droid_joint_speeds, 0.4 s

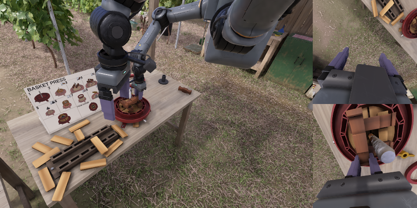R joints 75 15 -123 83 -51 -10 -82, 426 -99 930, 0 0 -100, 87 -50 0, 27. L joints 1 123 -4 131 -65 23 135, 323 425 1305, 0 0 -100, 0 -100 0, 94. Torso joints 657. Base. Camera 156 756 1610, 13 -76 -63, -97 -23 8

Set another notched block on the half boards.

[-0.07, -0.04, -0.02, -0.08, 0.05, -0.01, -0.03, 1.00, 0.00, 0.00, 0.00, 0.00, 0.00, 0.00, 0.00, 0.00, 0.000, 0.000, 0.000, 0.000]
